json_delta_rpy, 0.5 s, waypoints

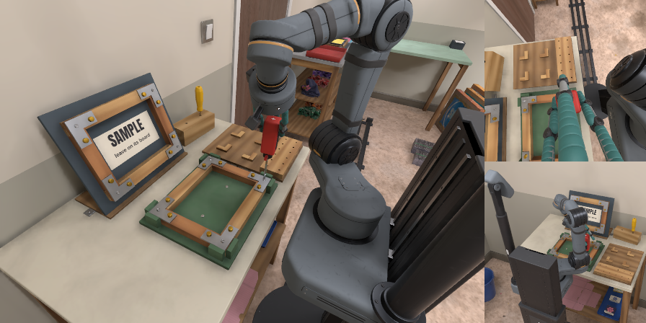R 311 -121 225, 8 -55 -83, -81 -53 27, 49. Base. Camera 124 487 582, 32 -72 -62, -89 -46 7

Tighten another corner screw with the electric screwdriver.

{"arm": {"position": {"x": 0.1, "y": -0.2, "z": -6.4}, "rotation": {"roll": 0.5, "pitch": -0.1, "yaw": -0.1}, "grip": 0.31}}
